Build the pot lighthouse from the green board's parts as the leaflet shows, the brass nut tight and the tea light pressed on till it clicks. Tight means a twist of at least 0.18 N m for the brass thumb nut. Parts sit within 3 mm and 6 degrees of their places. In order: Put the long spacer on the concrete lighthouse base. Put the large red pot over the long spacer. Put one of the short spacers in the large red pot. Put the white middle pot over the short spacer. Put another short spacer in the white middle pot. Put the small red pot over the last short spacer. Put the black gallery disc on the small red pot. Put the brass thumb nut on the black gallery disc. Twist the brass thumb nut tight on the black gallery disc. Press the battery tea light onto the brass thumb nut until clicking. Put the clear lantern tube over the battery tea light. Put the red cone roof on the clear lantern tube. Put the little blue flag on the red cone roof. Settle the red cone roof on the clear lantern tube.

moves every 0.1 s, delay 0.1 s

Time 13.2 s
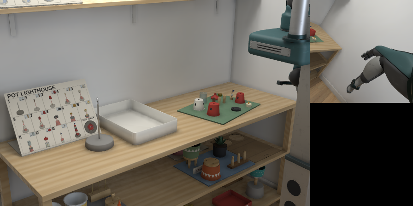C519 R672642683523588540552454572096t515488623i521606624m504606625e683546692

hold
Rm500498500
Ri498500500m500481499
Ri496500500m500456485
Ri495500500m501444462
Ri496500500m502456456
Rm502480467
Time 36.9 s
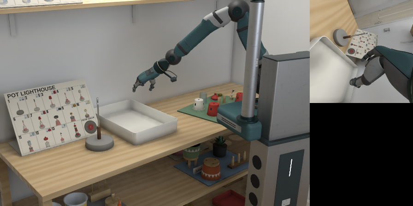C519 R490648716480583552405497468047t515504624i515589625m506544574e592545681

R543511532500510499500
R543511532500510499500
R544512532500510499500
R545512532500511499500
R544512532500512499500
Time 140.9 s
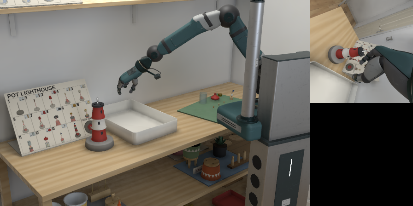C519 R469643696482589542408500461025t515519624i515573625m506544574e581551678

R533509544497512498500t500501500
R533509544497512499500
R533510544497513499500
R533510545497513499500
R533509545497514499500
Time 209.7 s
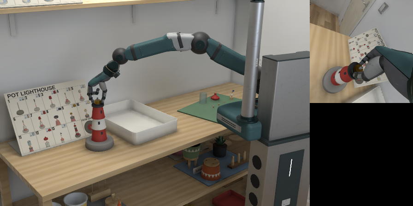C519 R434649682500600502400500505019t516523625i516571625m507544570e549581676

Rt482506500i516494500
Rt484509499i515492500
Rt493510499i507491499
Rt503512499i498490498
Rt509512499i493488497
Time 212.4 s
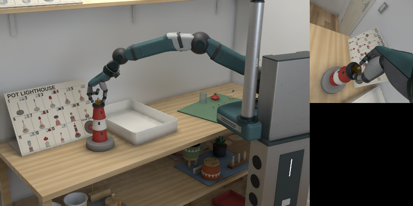C519 R434649682500600502400500505021t515521624i515571625m507544572e549581676

Rt500491502i501511502m499499512
Rt500484502i502522502m498513537
Rt500472499i504525500m499544549
Ri506518499m499557539
Rt500484497i506514497m502545517
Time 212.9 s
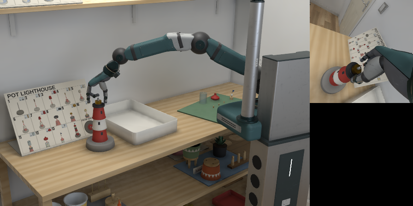C519 R434649682500600502400500505065t515501626i518595627m504566618e549581677

Rt500491498i505508498m502522503
Rm502513499
hold
Rt500501500i500499500m500501499
R500500500501499500500t500513501i500488501m500488500
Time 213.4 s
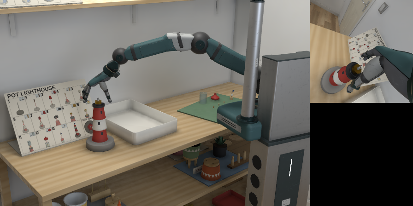C519 R434649682500600502400500505096t515488623i524605624m507605625e549581677

R501500499502497500500t500516501i500487501
R501500498504494500500t500515501i500487500m500487500
R502499498506492500500t500512500i500489500m500488500
R502499497507489500500t500513500i500489500m500488500
R502500497509487501500t500513500i500488500m500488500
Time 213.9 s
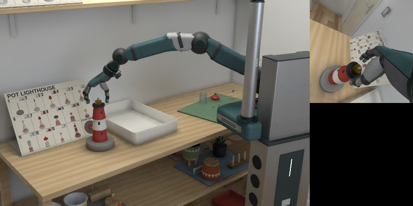C519 R434649681500600509400500495065t515507624i523587626m507587625e550580676

R503500497509488501500t500512500i500489500m500488500
R503499497508490501500t500502500i500499500m500498500
R502499497506492501500t501512498i500494499m500494499
R501500498504495501500t500501500i500498500m500498500
R501500499502497501500t501512498i500491499m500492498
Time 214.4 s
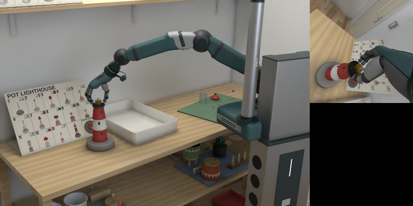C519 R435649680495597522403501476039t516522624i523576625m507575625e551578675

Rt499497500i500501500m500500501
Rt500509498i500496499m500496499
Rt499496501i500500501m500501501
Rt500501501i500496500m500496500
Rt500495502i500497501m500497501
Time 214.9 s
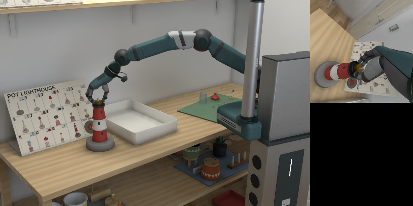C519 R435649680494597523403500474031t515524624i523571625m507571625e551578675

Rt500497500i500495500m500496500
R500500500i500495500m500495500
Rt500499500i500494500m500495500
Ri500497500m499500500
Rt501508499i500497499m500497499
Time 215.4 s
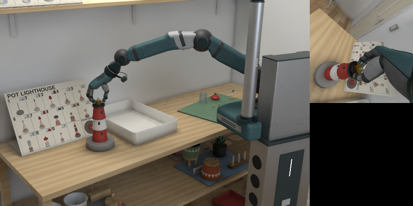C519 R435649680494597523403500474029t515522624i524565626m506566626e551578675

Rt502519495i499492497m500493496
Rt503529490i498487495m500487494
Rt502527490i498486495m499487494
Rt502527491i498484495m499486495
hold
R501501501m499486494
R501504501499501500500t502527490
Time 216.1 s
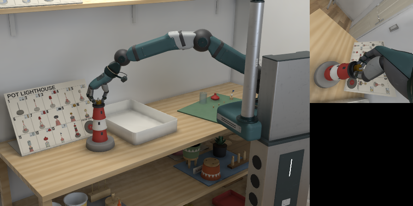C519 R435649680494597523403500474021t516528624i524564625m506565625e551578675

R501506501498503499500
R501505501497504499500
R501505501497504499500
R501505502497504498500
R501505502497504498500
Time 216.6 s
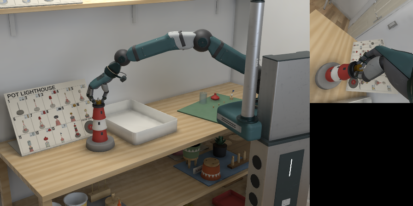C519 R435650680495598519402500480021t515528623i524564625m505565625e551578675

R501506501497504499500
R501506501497505499500
R501505501497505499500
R501505501497505498500
R501506502497504498500
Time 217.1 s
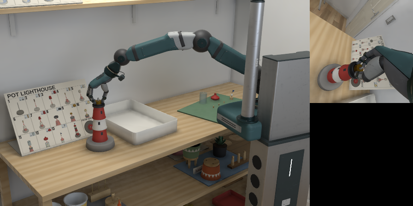C519 R435650680498599513401500489021t514528623i525564625m505565624e551579675

R501506502497504499500
R501506502497505499500
R501505502496505499500
R501505502497505499500
R501505502497504499500t507526491
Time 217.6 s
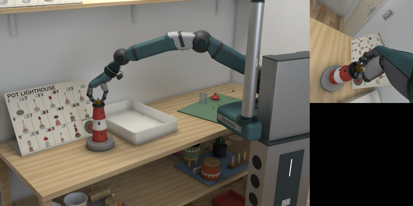C519 R435650680500600507400500497020t512529623i525563625m505565624e550579676

R501505502497505499500
R501505502496505499500
R501505502497505499500t508526491
R501505502497505500500
R501505502497505500500t509526490
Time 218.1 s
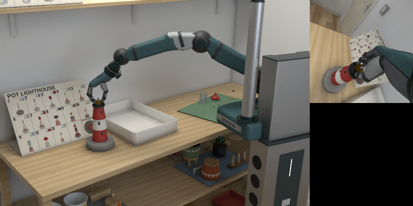C519 R435650680500600502400500505020t512529623i525563625m505565624e551579676

R501505502497505499500
R501505502496505499500
R501505502496505500500t510526490i496485494
R501505502497505500500
R501505502497505499500
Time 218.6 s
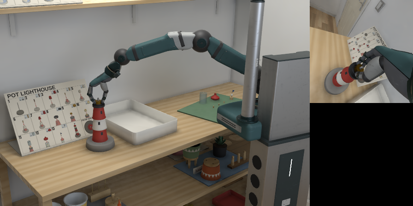C519 R435650680499600496401500513020t511529623i524563625m505565624e551579676

R501505502496505499500t512527490
R501505502496505500500
R502505502496505500500
R502505502496505500500
R502505503496505500500
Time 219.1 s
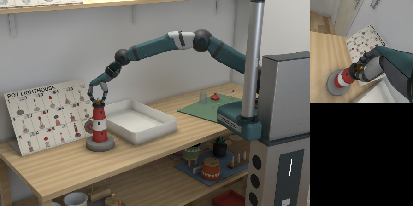C519 R435650680497600490402499520020t512529623i524562625m505565624e551578676

R502505503496506500500
R502505502496506499500
R502505502496505499500
R502505502496505500500t513527490m500485496
R502505502496506500500
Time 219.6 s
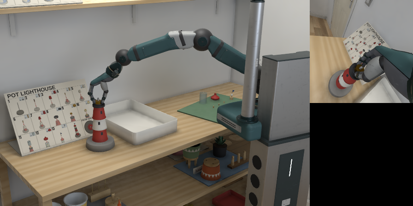C519 R435650680495599485404499529021t516528624i523563625m505564623e552577677

R502505501496505500500
R502506500496505500500t507528489m500488496
R502506500496505500500
R502506500496505499500
R502506500496505499500
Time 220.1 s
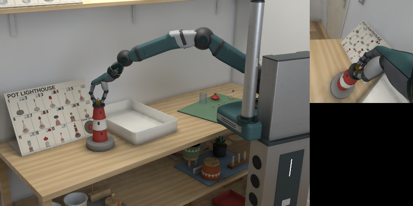C519 R435650681491598480407499536021t517528624i523563625m506564623e553576677

hold
hold
R501505499499501499500
Rt503528489m500489498
hold
R502505499500500498500
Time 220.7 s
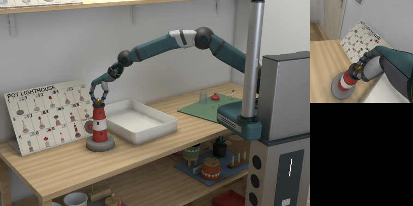C519 R435650681490597478408499538021t519527624i523563625m505564623e553576677

R501505498501499498500
R501505498502497498500
R501505498503496497500
R501505498503496497500t501528489
R501505498502497498500t500527491m500491498
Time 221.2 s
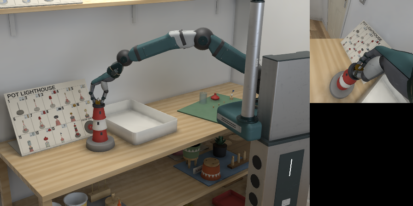C519 R435650681493598483405499532021t520527624i523563625m505563623e552577677

R501505498501498498500t500513496i499493498m500496499
Rt500499500i500501500m500501500
Rt500498500i500502500m500503500
Rt500496500i500504500m500505501
Rt498493500i500507500m500509502
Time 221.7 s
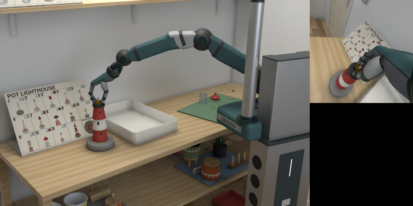C519 R435650681495599484405500530025t520525624i523566625m505564622e552577677

R501504498t497494500i500508500m501511503
Rt496497500i500505500m501513503
Rm501507502
R499500499m501508502
R499496499m501506502
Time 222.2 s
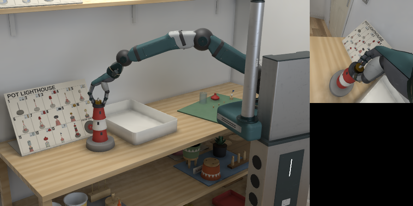C519 R435650681495599484405500531038t516520624i523573625m506574625e552577677

R499495499m501505502
Rm500497500
Rm500495499
hold
hold
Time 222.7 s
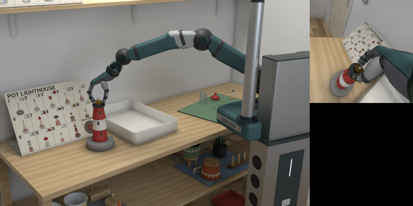C519 R435649681495599483405501530038t516520624i523573625m507574625e552577677

R500500500501499500500
R500500500502498500500
R500499500503496499500
R500499499505493499500
R500499499507491499500
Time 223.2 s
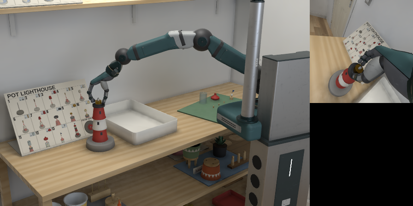C519 R435649681497599488403500524038t516520624i523573625m507573625e551578677

R500499499508489498500
R500499498509488498500
R500500498509487499500
R500501498509487500500
R500500499509488501500
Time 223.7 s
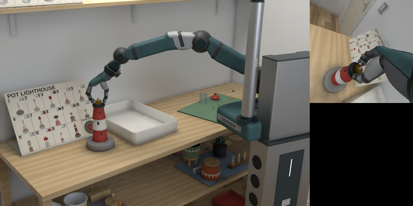C519 R435649680501600504400501501038t516520624i523573625m507573625e550579676

R501500499507490500500
R501501498506491500500
R500502499505493501500
R500501499503496501500
R501500500502498500500
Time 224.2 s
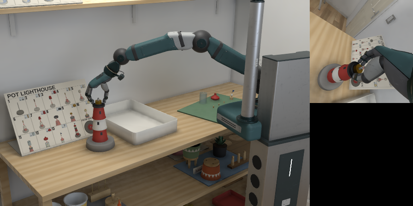C519 R435649680498599515401500486038t516520624i523573625m507573625e551579675

hold
R500499500500500500500
Rt499504500i500496500m500495500
hold
Ri500496500
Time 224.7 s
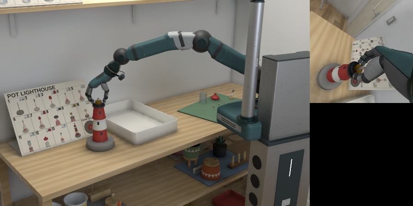C519 R435649680498599515401500485032t515523624i523570625m507570625e551579675

Rt500503500i500496500m500495500
Ri500496500m500495500
Rt500503500i500496500
Rt500503500i500496500m499500500
Rt500499500i500495500
Rt500505499i500498499m499496498
Rt501515496i499493498m500490497
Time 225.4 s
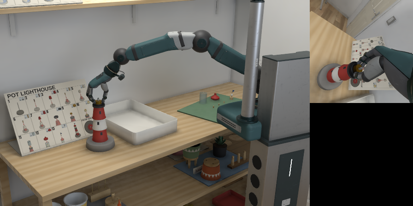C519 R435649680498599515401500485024t515526624i524565625m506566625e551579675

Rt502517496
R501500500t502519495i499491497m500491497
R501501500t502520494i499490497m500490496
R501504500499501500500i498489497m499489496
R501506500499502500500t502522493m499488495
R501506500498503499500t502524492i498487496m499487495
R501506501497504499500t503527490i498485495m500485494
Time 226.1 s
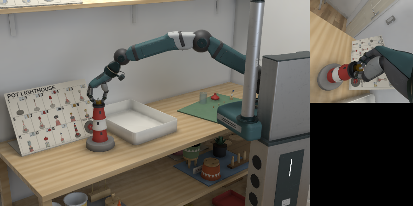C519 R435649680498599514401500487021t515528624i523564625m506565625e551579675

R501506501497504499500t504528490
R501506501497504499500
R501506501497504499500
R501506501497505499500
R501506501496505498500
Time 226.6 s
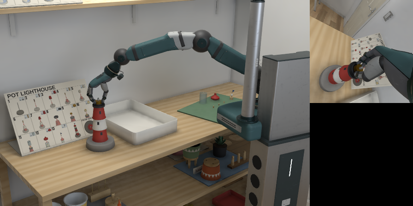C519 R435649680499600509400499495021t514528624i524563625m506565625e551579676

R501506501497505498500
R501506501497504499500
R501506501497505500500t507528489
R501506501496505499500
R501506501497505499500
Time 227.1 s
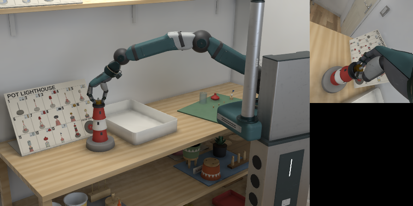C519 R435649680500600503400499503020t512529624i524563625m506565625e551579676

R501506501497505499500
R501506501497505499500
R501506501497505500500t510528490i497486495m499484494
R501506501497505500500
R501506502497505499500
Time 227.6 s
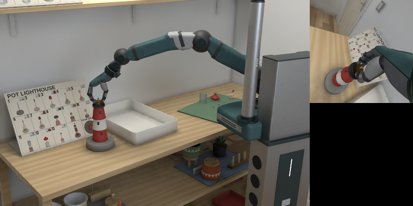C519 R435650680499600497401499511020t511529623i524563625m506565625e551579676

R501506502496505499500
R501506502496505500500t512528490
R501506501497505500500
R501506501496505499500
R501506501496505499500
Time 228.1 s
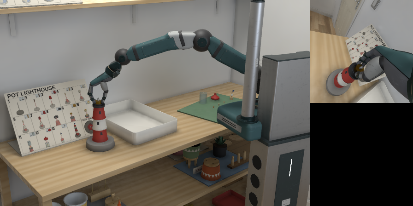C519 R435650680498600491402500519020t511529623i524563625m506565625e551578676

R501506502496505500500t513529489
R501506502496505500500
R501506501497505500500
R501506501497504500500
R501506501498503499500
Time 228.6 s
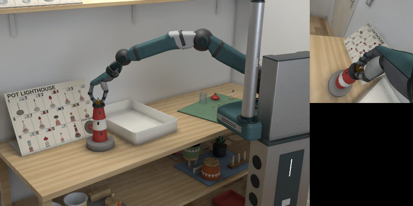C519 R435649680495599486404499526020t511529623i524563625m506565625e552577677

Rt514529489i497485495
hold
hold
R501506500501499499500
R501506499502497498500
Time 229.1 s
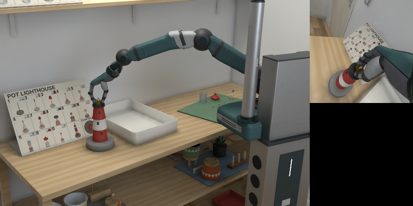C519 R435650680495599486404499527021t514528624i524563625m506565625e552577677

R501506499503495498500
R501506499504494498500
R501506499504495498500
R501506499503496498500t507522492i498488495m500489496
Rt501508498i499496499m500496499
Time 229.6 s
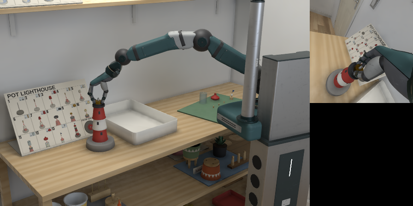C519 R435650681498600493402499518021t517528624i524564626m506564625e551578676

Rt498499500i500501500m500501500
Rt498497500i500503500m500504500
Rt499495500i500505500m500505500
Rt500493500i500509500m500510501
Rt500494500m501511502
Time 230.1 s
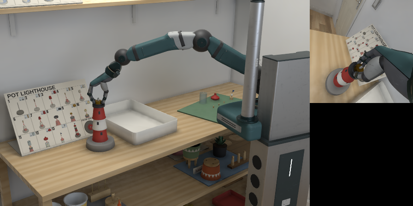C519 R435650680499600493401500516026t516525624i524567625m506566623e551579676

Rt500497501i500504500m501512503
R499502499m501506502
R499497500i500499500m500502502
R499494500
Rm500498500
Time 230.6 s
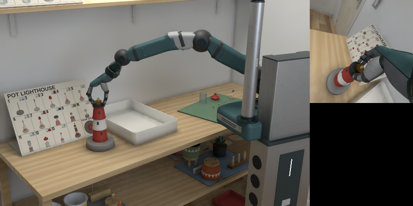C519 R435650680499600493401500517039t516520625i524573626m507576626e551579676

Rm500497500
R500499500m500498499
hold
R500498500
R500492500
R501485500
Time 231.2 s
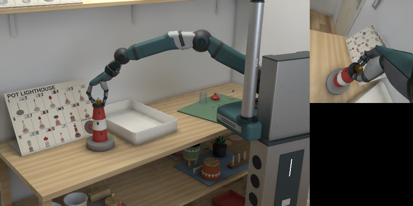C519 R435648680499600493401501517038t516520625i524573626m507573625e551578676

R506475500
R513469501
R529475504500501500500
R543485510500502500500
R546496521500504500500
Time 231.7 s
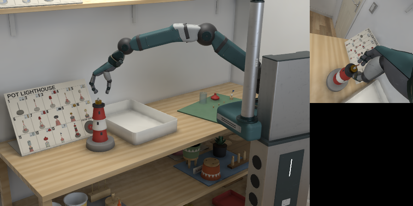C519 R444636682499600493402500518038t516520625i524573626m507573625e563564676

R543505530500506499500
R540510536500507499500
R540510537500507499500
R540510537500507499500
R540510537500508499500
